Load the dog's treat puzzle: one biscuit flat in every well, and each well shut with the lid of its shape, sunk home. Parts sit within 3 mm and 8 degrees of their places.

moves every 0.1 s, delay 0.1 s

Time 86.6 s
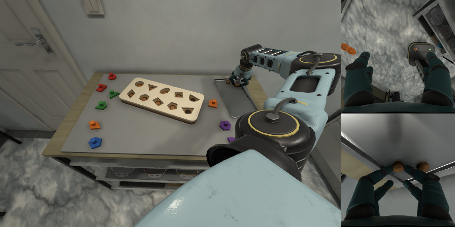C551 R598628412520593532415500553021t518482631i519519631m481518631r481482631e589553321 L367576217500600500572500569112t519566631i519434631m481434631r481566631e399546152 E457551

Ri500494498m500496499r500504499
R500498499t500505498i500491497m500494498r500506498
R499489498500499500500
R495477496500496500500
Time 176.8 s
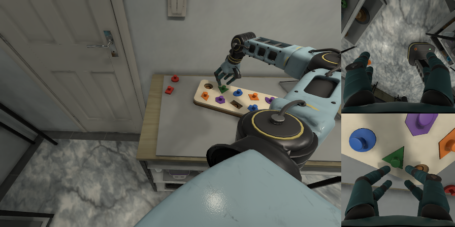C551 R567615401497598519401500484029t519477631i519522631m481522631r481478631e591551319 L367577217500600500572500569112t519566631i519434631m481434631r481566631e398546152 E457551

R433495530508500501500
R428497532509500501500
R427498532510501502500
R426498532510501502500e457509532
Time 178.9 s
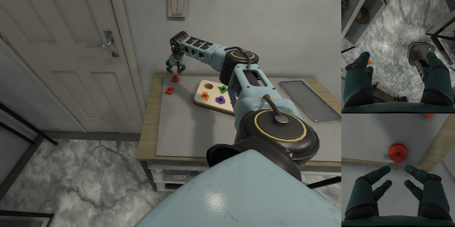C551 R505619429494590543401500485029t519477631i519522631m481522631r481478631e550561341 L367577217500600500572500569112t519566631i519434631m481434631r481566631e399546152 E457551

R500520499t500503500i500495499m500494499r500506499
R501513499t500504500i500496500m500495500r500505500
Rt500511500i500490500m500495500r500505500
Rt500504500i500496500m500496500r500504500
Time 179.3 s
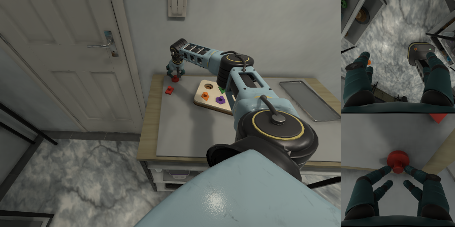C551 R505627429494590543401500485022t519480631i519519631m481518631r481482631e549564341 L367577217500600500572500569112t519566631i519434631m481434631r481566631e399546151 E457551

Rt500504500i500496500m500496500r500505500
Rt500499500i500501500m500495500r500505500
Rt500503499i500496499m500497499r500503499
R500498499i500495499m500497499r500502499
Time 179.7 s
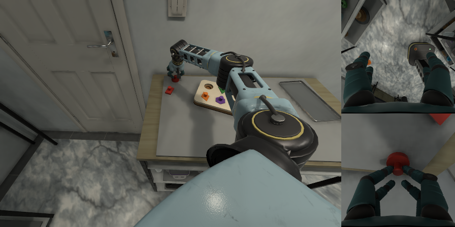C551 R505627429494590543401500485015t519484631i519515631m481513631r481487631e549564341 L367577217500600500572500569112t519566631i519434631m481434631r481566631e399546151 E457551

R500489499t500504499i500494498r500502498
R501477499
R507459496
R516448491
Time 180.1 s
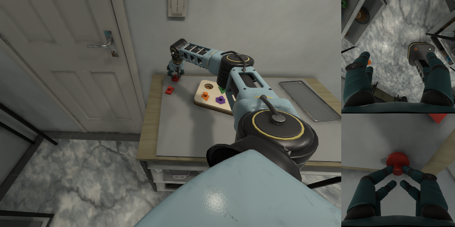C551 R505624429494590543401500485012t519486631i519514631m481512630r481489629e550562341 L367577217500600500572500569112t519566631i519434631m481434631r481566631e399546151 E457551

R533452483i500496499
R550466474
R564481467
R571491464i500495498m500499499
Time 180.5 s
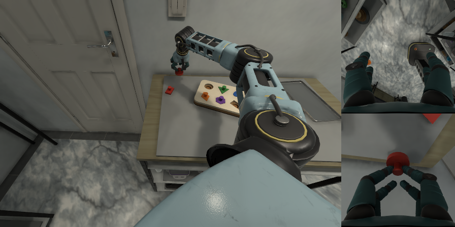C551 R513611425494590544401500485012t519486631i519514631m481511630r481489629e561558339 L367578217500600500572500569112t519566631i519434631m481434631r481566631e399546151 E457551

R574497462t500504499i500494498m500498499r500501500
R574499461m500498499r500502500
R572505462i500494498
R566510465e544488458
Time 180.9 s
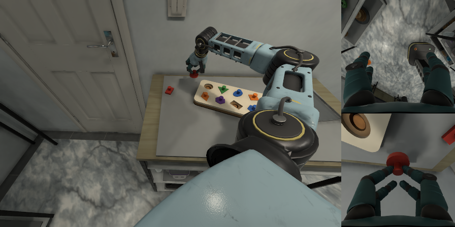C551 R534610415494589544401500486012t519486631i519514631m481510629r481490629e581554328 L367577217500600500572500569112t519566631i519434631m481434631r481566631e399546151 E457551

R550519473e530493469
R533525482
R517522490
hold
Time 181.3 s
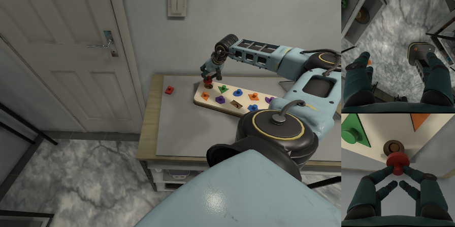C551 R550614407494589544401500485012t519486631i519514631m481510629r481491629e592551318 L367577217500600500572500569112t519566631i519434631m481434631r481566631e398546152 E457551

hold
hold
hold
hold
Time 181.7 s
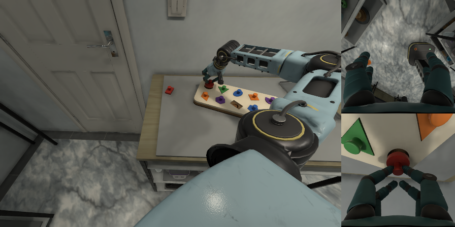C551 R552617405494590544401500485012t519486631i519514631m481510629r481491629e593551317 L367577217500600500572500569112t519566631i519434631m481434631r481566631e399546152 E457551

R500500499
R500502499
R500503499
R500505499
R500506499
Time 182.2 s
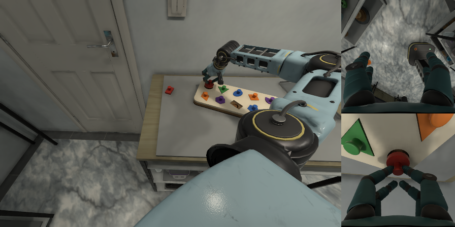C551 R552618405494590543401500485012t519486631i519514631m481510629r481491629e593551317 L367577217500600500572500569112t519566631i519434631m481434631r481566631e399546152 E457551

R500507499
R500508499
R501508499
R501507498
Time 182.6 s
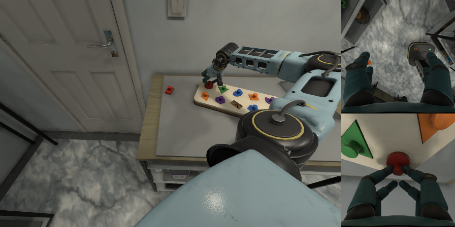C551 R552621406494590543401500485012t519486631i519514631m481510629r481491629e592551317 L367577217500600500572500569112t519566631i519434631m481434631r481566631e399546152 E457551

hold
R500502499
hold
hold
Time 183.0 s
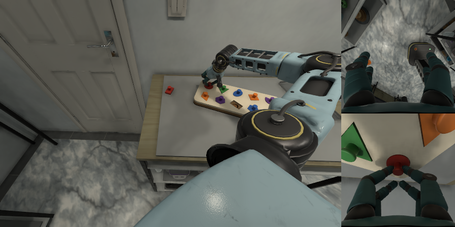C551 R552622405494590544401500485012t518486631i519514631m481510629r481491629e592551318 L367577217500600500572500569112t519566631i519434631m481434631r481566631e399546152 E457551

hold
Rt500502499i500497499
R500500499t500499500i500501500
Rt500497500i500503500m500503500r500497500
Rt500495500i500505500m500505500r500495500
Rt500494500i500507500m500508501r500492501
Rt500494501i500508501m500508502r500492502
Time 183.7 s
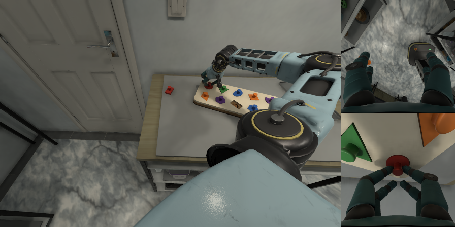C551 R552622405494590543401500485017t518483630i519516630m481513629r481488629e592551317 L367577217500600500572500569112t519566631i519434631m481434631r481566631e399546152 E457551

Rt500495501i500507501m500506502r500493502
R501499500t500494501i500507501m500506501r500493501
R501496500i500506501
R501491500t501495500i500502500
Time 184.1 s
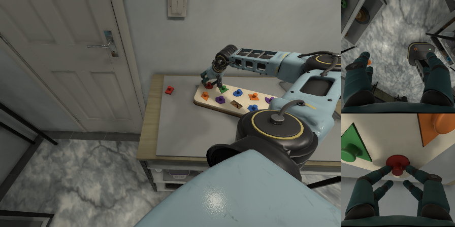C551 R552622405494590543401500485032t518476631i519525631m481521631r481479631e592551317 L367577217500600500572500569112t519566631i519434631m481434631r481566631e399546152 E457551

R501483499t500499500i500499500
R498478499t500502500i500497500
R483477498498499500500t500503500
R465479499495497499500
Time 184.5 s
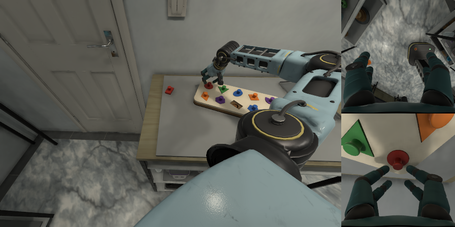C551 R552616405494590543401500485031t519476631i519523631m481522631r481478631e593551317 L367577217500600500572500569112t519566631i519434631m481434631r481566631e399546152 E457551

R442486498492495499500
R425492499489494498500t500501500
R413497498488494498500
R408500497487493497500
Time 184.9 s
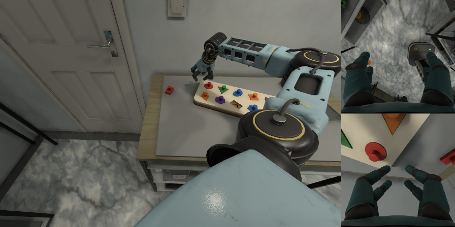C551 R535613405493593535402500481029t519477631i519523631m481522631r481478631e587552323 L367577217500600500572500569112t519566631i519434631m481434631r481566631e398546152 E457551

R407502496488493497500e432511542
R410504496488493497500
R424509496490494497500
R442513496493495498500
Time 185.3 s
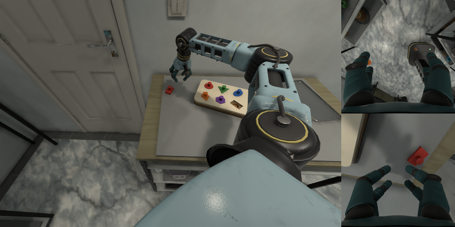C551 R508614404494597522403500474029t519477631i519523631m481522631r481478631e568556336 L367577217500600500572500569112t519566631i519434631m481434631r481566631e399546152 E457551

R465513497496497499500
R482508498
hold
hold
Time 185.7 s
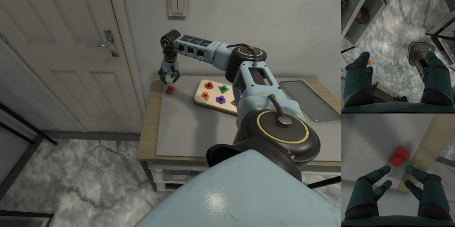C551 R496618403495598517404500471029t519477631i519523631m481522631r481478631e554558340 L367577217500600500572500569112t519566631i519434631m481434631r481566631e399546151 E457551

hold
hold
hold
R501510499
R501519499
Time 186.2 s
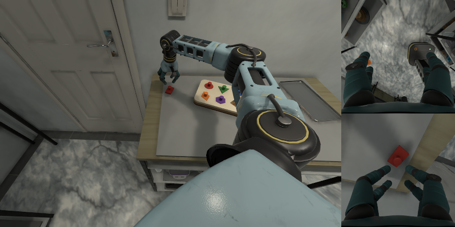C551 R496618403495598517404500471029t519477631i519523631m481522631r481478631e554558340 L367577217500600500572500569112t519566631i519434631m481434631r481566631e399546152 E457551

R501526499
R501526499t500501499i500499499
R501521499t500504499i500494498m500495499r500505499
R501513499t500505500i500495500m500496500r500504500
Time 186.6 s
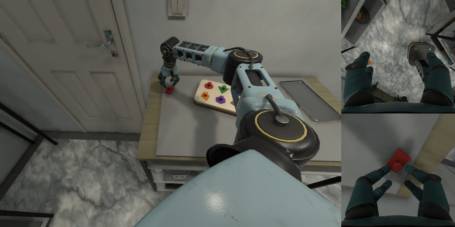C551 R496625403495598517404500471027t519478631i519522631m481522631r481478631e553560340 L367577217500600500572500569112t519566631i519434631m481434631r481566631e399546152 E457551

R501507499t500503500i500498500m500497500r500503500
Rt500503499i500495499m500495499r500505499
Rt500504500i500497500m500497500r500503500
Ri500496501m500497501r500503501
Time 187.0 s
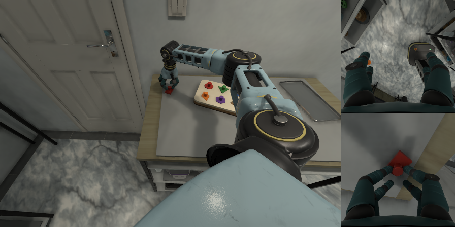C551 R496628403495598517404500471016t519483630i519516630m481516630r481483630e553561340 L367577217500600500572500569112t519566631i519434631m481434631r481566631e399546152 E457551

Rt500503501m500497501r500502501
Ri500496501m500497501r500503501
Ri500498500m500499500r500501500
Rt500504498i500493497m500495498r500505498
hold
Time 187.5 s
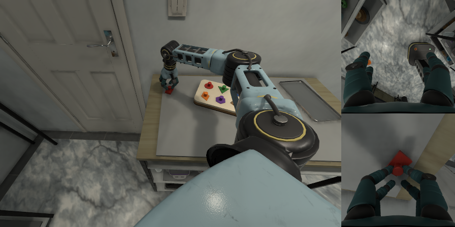C551 R496628403495598517404500471013t519485631i519515632m481514631r481486631e553561340 L367577217500600500572500569112t519566631i519434631m481434631r481566631e399546152 E457551

R501498500t500506498i500492497m500494498r500506498
R501487499
R503473499
R511455495500496500500
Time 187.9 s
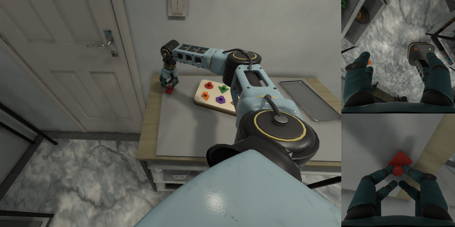C551 R496625403495598517404500471011t519486631i519514631m481508629r481492629e553561340 L367577217500600500572500569112t519566631i519434631m481434631r481566631e399546151 E457551

R523445490500492500500
R543453481500484500500
R561470473500477500500
R574486467499472500500
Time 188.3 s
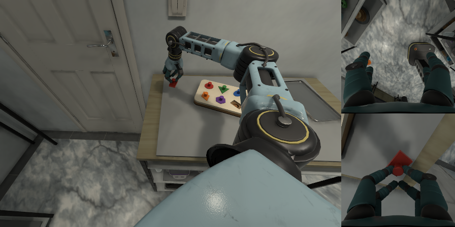C551 R506611399492598517409500459011t519486631i519514631m481508629r481492629e566556337 L367577217500600500572500569112t519566631i519434631m481434631r481566631e399546152 E457551

R581495464499470499500
R583498463499469499500
R583499462499469499500
R583499461499469500500
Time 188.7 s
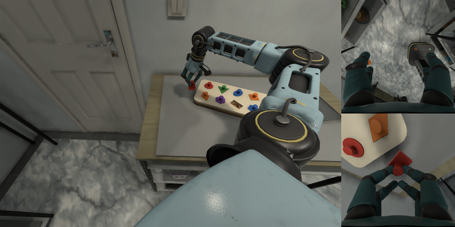C551 R527610390489598514423501436011t519486631i519514631m481508629r481492629e582553327 L367577217500600500572500569112t519566631i519434631m481434631r481566631e399546152 E457551

R584499461499468500500e546487442
R584499461499468500500e539488441
R584500461499469500500e532492443
R583504461499469500500e526493445
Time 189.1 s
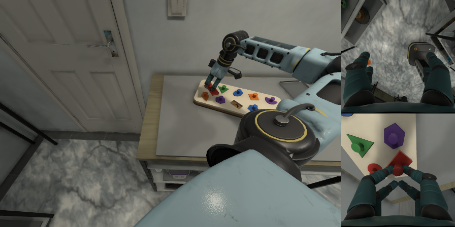C551 R551610379485598510448501414011t519486631i519514631m481508629r481492629e597549310 L367577217500600500572500569112t519566631i519434631m481434631r481566631e399546152 E457551

R578508463499471500500e520495450
R561519471499477500500e513500464
R541527480499485500500
R522524489500492499500
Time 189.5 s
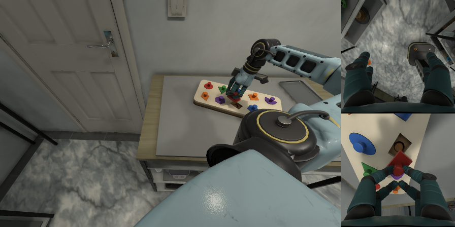C551 R575615369482598504476500403011t519486631i519514631m481508629r481492629e605548294 L366577217500600500572500569112t519566631i519434631m481434631r481566631e398546152 E457551

hold
hold
hold
R501500499
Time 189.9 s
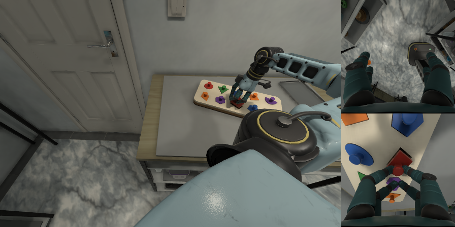C551 R577619367483598504479500402011t519486631i519514631m481508629r481492629e605548293 L367577217500600500572500569112t519566631i519434631m481434631r481566631e398546152 E457551

hold
hold
R501502499
R501504498
R501506498
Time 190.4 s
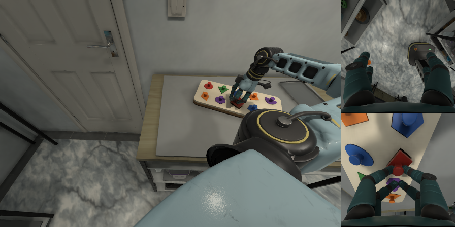C551 R577619367483599504479500402011t519486631i519514631m481508629r481492629e605548293 L367577217500600500572500569112t519566631i519434631m481434631r481566631e398546152 E457551

R500506498
R500507498
R500507499
R500508499
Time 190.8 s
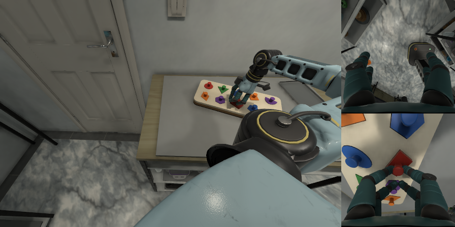C551 R577621367483599504479500402011t519486631i519514631m481508629r481492629e605548293 L367577217500600500572500569112t519566631i519434631m481434631r481566631e398546152 E457551

R501507499
R501505499
hold
R500502499
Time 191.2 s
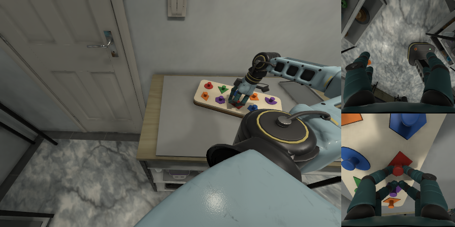C551 R577623367483599504479500402011t519486631i519514631m481508629r481492629e605548294 L367577217500600500572500569112t519566631i519434631m481434631r481566631e399546152 E457551

hold
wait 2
R500501500t500504499i500494498
Rt500502499i500497499
R500500499t500499500i500501500m500501500r500499500
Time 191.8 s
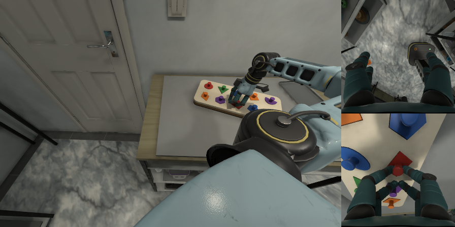C551 R577623367484599504479500402011t519486631i519514631m481508629r481492629e605548294 L367577217500600500572500569112t519566631i519434631m481434631r481566631e399546152 E457551

Rt500497500i500503500m500503500r500497500
Rt500495500i500505500m500505500r500495500
Rt500493500i500508500m500510501r500491501
Rt500493500i500508500m500510501r500491501
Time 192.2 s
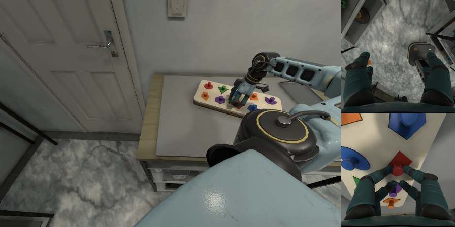C551 R577623367484599504479500402017t519483631i519517631m481511629r481489629e605548293 L367577217500600500572500569112t519566631i519434631m481434631r481566631e398546152 E457551

R501500500t500494500i500507500m500508501r500492501
Rt500498500i500505500m500505501r500495501
Rm500504501r500496501
R500495499i500500501r500497501
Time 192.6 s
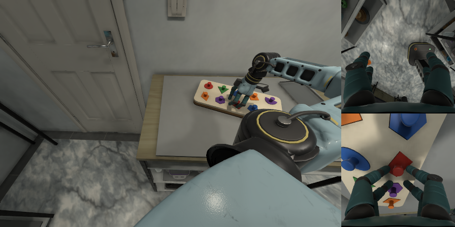C551 R577623367483599504479500402031t519477631i519525631m481520630r481480630e605548293 L367577217500600500572500569112t519566631i519434631m481434631r481566631e398546152 E457551

R500490499i500498500
R500483499
R500477499t500494500i500505500m500508500r500492500
R501467499t500482500i500518500m500519500r500481500e501499496
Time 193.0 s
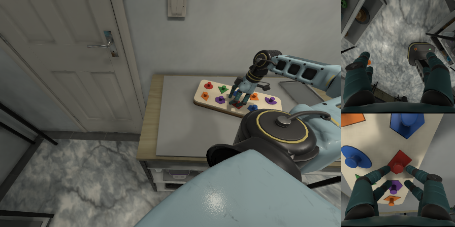C551 R577619367483599504479501402031t519476631i519524631m481523631r481477631e605548293 L367577217500600500572500569112t519566631i519434631m481434631r481566631e398546152 E457551

R500455499t500471500i500529500m500530500r500470500
R500441499t500465500i500537500m500537500r500463500
R499430497t500473500i500526500m500526500r500474500
R495428488i500518499m500518499r500482499e501493493
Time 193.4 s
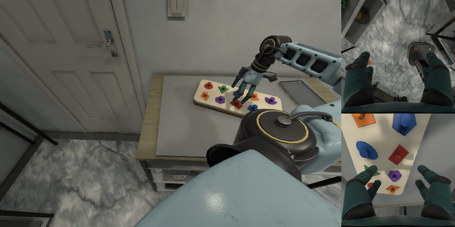C551 R577606367483599504479501402094t519444632i519554632m481554632r481446632e605547291 L366577217500600500572500569112t519566631i519434631m481434631r481566631e398546152 E457551

R491433478e502495488
R487452469
R486472466
R489488474
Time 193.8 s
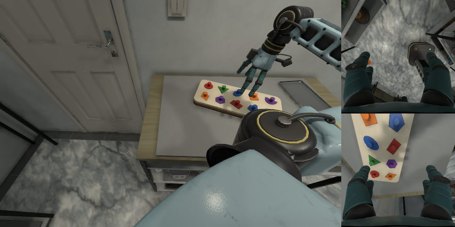C551 R575588361484599505479501402111t519434631i519566631m481566631r481434631e606545287 L367577217500600500572500569112t519566631i519434631m481434631r481566631e398546152 E457551

R493496484
hold
hold
hold
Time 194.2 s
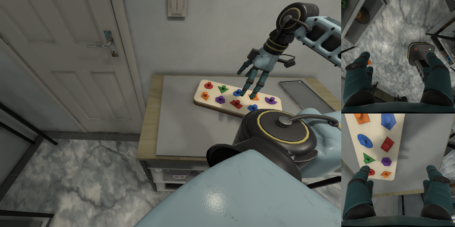C551 R572586356483599504479501402111t519434631i519566631m481566631r481434631e607544283 L367577217500600500572500569112t519566631i519434631m481434631r481566631e398546152 E457551

hold
hold
hold
hold
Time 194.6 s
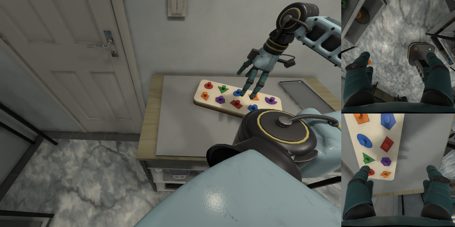C551 R572586356483599504479500402111t519434631i519566631m481566631r481434631e607544283 L367577217500600500572500569112t519566631i519434631m481434631r481566631e398546152 E457551

hold
hold
hold
hold
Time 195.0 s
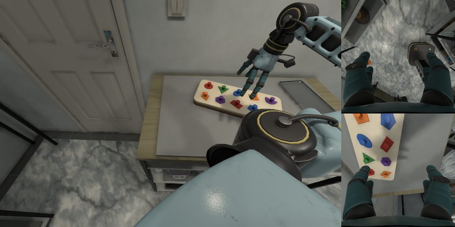C551 R572586356483599504479500402111t519434631i519566631m481566631r481434631e607544283 L367577217500600500572500569112t519566631i519434631m481434631r481566631e398546152 E457551

done
